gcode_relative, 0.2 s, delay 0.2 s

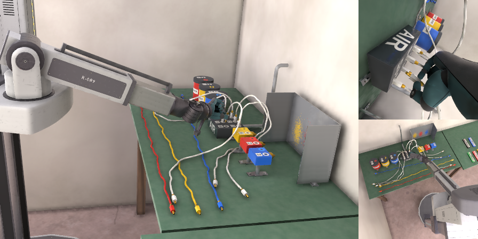R 716 418 896, 92 31 -24, -32 95 1, 0, tips 18 37 105, 19 57 103, 7 33 71, -8 29 64, -17 31 57. Base. Camera 678 -1195 1518, -10 92 -38, 99 13 5

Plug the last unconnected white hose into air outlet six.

G91 G1 X1.5 Y-0.7 Z-3.0
